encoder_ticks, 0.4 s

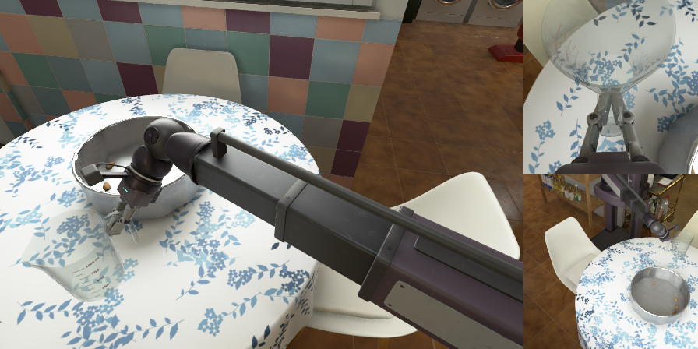R joints -65 114 139 43 -81 -82, 259 747 946, -54 44 -72, 61 79 2, 5. Torso joints 587. Camera -50 425 1435, 71 11 -69, 16 -99 2
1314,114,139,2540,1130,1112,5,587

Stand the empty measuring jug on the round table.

1316,114,139,2554,1131,1108,0,539
